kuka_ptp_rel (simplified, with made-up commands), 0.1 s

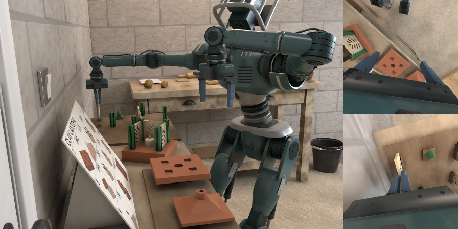R joints 87 78 -87 49 89 -89 -90, 387 -695 115, 1 -1 -100, -87 49 -2, 5. L joints 112 43 -92 110 -71 96 -113, 405 159 246, 0 0 -100, 0 100 0, 110. Torso joints 393. Base. Camera 1225 907 479, -62 -74 -24, -76 65 -3

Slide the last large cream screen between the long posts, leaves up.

R: PTP_REL {A1 2.05, A2 0.70, A3 1.32, A4 3.62, A5 -1.41, A6 -3.10, A7 0.71}
R: GRIP(5.2)
